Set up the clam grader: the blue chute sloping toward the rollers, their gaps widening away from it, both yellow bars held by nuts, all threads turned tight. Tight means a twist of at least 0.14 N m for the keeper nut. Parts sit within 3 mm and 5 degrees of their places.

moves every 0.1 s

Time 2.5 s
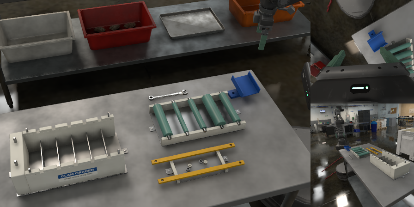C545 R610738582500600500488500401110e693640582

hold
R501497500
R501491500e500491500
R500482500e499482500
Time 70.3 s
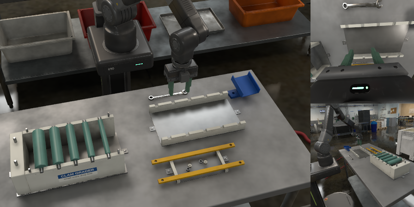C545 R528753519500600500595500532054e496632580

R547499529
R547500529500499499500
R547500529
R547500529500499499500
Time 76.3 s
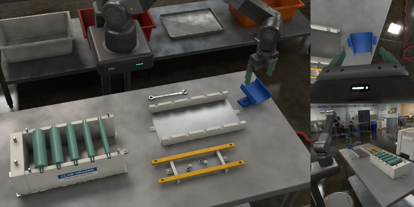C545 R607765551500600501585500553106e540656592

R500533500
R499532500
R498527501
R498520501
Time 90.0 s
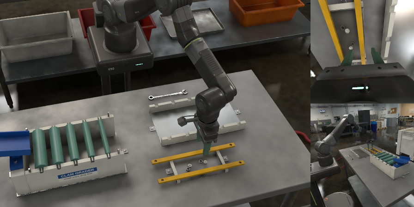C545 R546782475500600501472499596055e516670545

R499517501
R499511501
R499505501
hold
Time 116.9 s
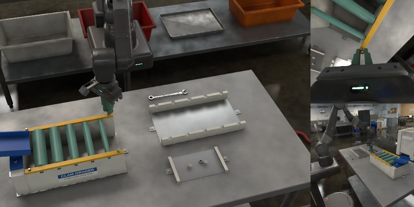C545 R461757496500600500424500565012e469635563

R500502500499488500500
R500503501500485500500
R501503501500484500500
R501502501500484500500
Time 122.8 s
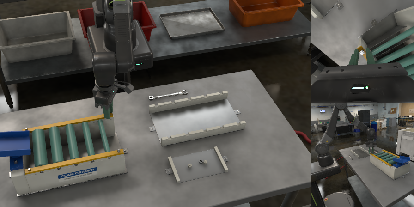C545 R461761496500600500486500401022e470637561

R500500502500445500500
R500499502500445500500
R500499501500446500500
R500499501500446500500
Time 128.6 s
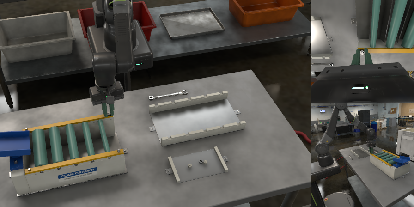C545 R461762496500600500405500468012e470637560

hold
hold
R500499501500500500510
hold
hold
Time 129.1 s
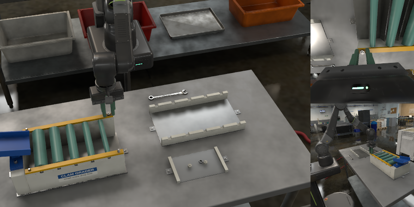C545 R461762496500600500405500469022e470637560

hold
R500499501500496500500
R500499501500478500500
R500499501500458500500
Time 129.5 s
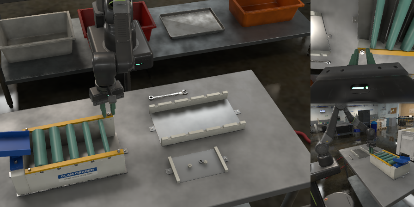C545 R461761496500600500414500450022e470637561

R500499501500447500500
R500499501500445500500
R500499501500445500500
R500500501500446500500
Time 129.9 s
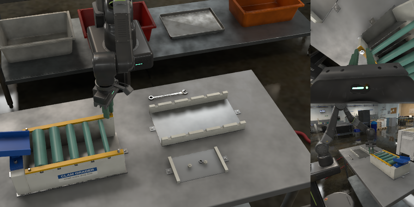C545 R461761496500600500477500403022e470637561

R500500501500446500500
R501499501500445500500
R501499501500445500500
R500499501500446500500
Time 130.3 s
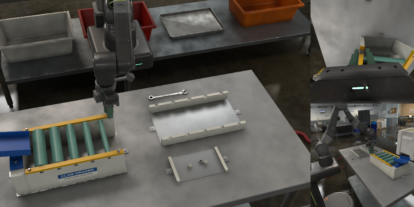C545 R461761496500600500554500416022e470637561

R500500501500446500500
R500499501500445500500
R500499501500445500500
R500499501500446500500
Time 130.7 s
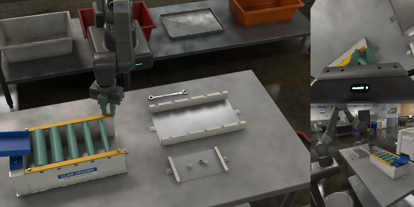C545 R461761496500600500598500481022e470637561

R500500501500446500500
R500500501500445500500
R500499501500445500500
R500499501500446500500
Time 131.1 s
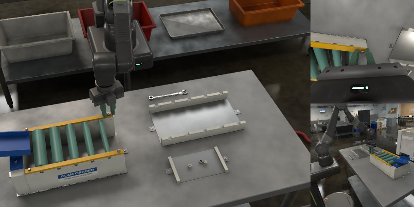C545 R461761496500600500582500557022e470637561

R500499501500446500500
R500499501500445500500
R500499501500445500500
R500500501500446500500
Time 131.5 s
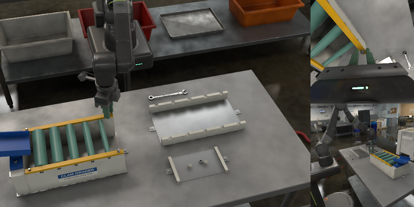C545 R461761496500600500525500597022e470637560

R500500502500446500500
R500499501499445500500
R500499501499445500500
R500499501500449500500
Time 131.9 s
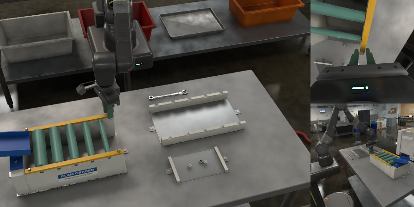C545 R461761496500600500440500580022e470637561

R500499501500468500500
R500499501500488500500
hold
hold
R500500501500500500478
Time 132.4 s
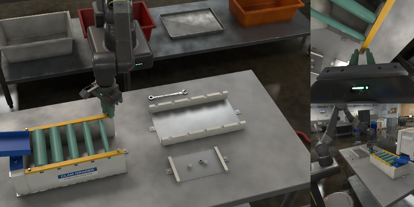C545 R461761496500600500426500567022e470637561

hold
hold
hold
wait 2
R500499501500504500500
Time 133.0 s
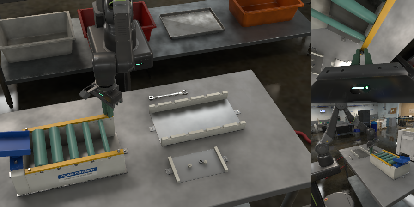C545 R461762496500600500426500567012e470637560

R500499501500523500500
R500499501500543500500
R500499501500552500500
R500499501500554500500
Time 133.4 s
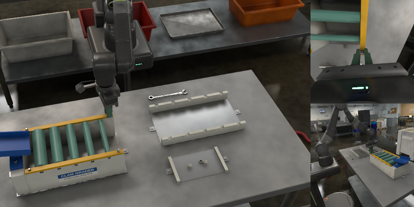C545 R461762496500600500459500591012e470637560

R500499501500555500500
R500499501500555500500
R500499501500555501500
R500499501500555501500
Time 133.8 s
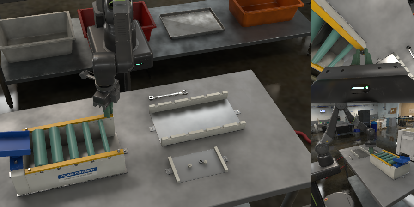C545 R461762496500600500547500588012e470637560

R500499501500554500500
R500499501500554500500
R500499501500555500500
R500499501499555500500
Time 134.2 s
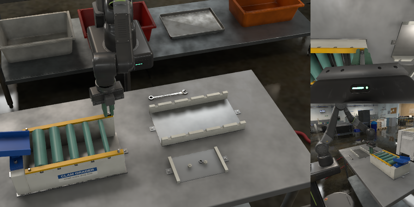C545 R461762496500600500596500527012e470637560

R500498501499555500500
R500498501500554500500
R500498501500554500500
R500498501500555500500
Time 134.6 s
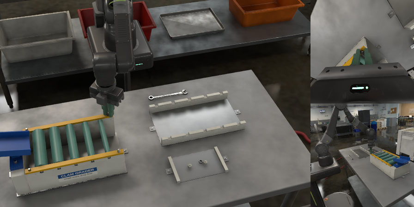C545 R461762496500600500591500459012e470637561

R500498501500555500500
R500498501500555500500
R500498501500555500500
R500498501500555500500
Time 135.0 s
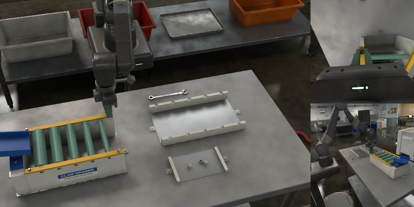C545 R461762496500600500523500403012e470637560

R500498501500554500500
R500498501500554500500
R500498501500555500500
R500498501500555500500
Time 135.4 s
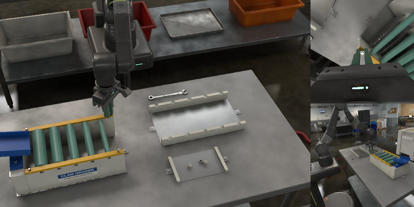C545 R461762496500600500446500416012e470637560

R500498501500555500500
R500498501500551500500
R500498501500532500500
R500498501500512500500
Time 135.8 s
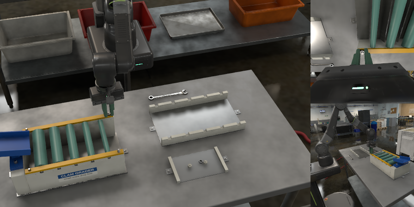C545 R461762496500600500405500468012e470637560

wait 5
R500497502
hold
hold
R500497502500500500510
hold
hold
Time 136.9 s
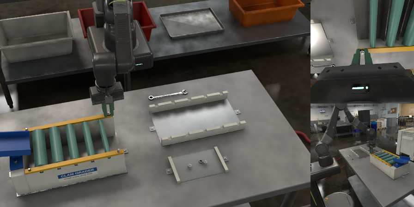C545 R461762496500600500405500470012e470637561

hold
hold
hold
R500500500500488500500
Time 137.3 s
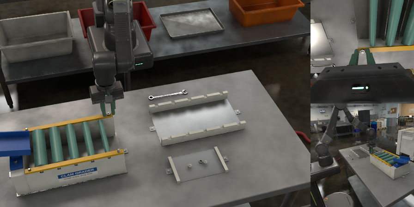C545 R461761496500600500405500470022e470636561

R500499501500467500500
R500499501500452500500
R500499501500446500500
R500500501500445500500
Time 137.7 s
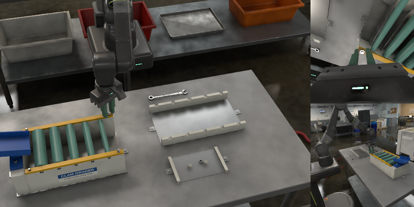C545 R461761496500600500439500420022e470636561

R500500501500445500500
R500499501500446500500
R500499501500446500500
R500499501500445500500
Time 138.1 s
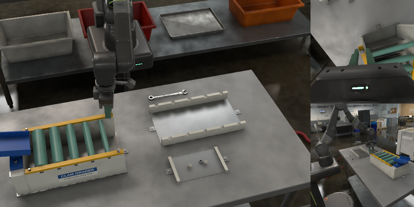C545 R461761496500600500515500401022e470636561

R500499501500445500500
R500499501500446500500
R500500501500446500500
R500500501500445500500
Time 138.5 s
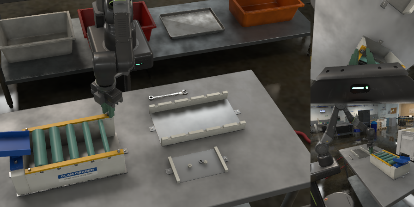C545 R461761496500600500582500443022e470636561

R500499501500445500500
R500499501500446500500
R500499501500446500500
R501499501500445500500
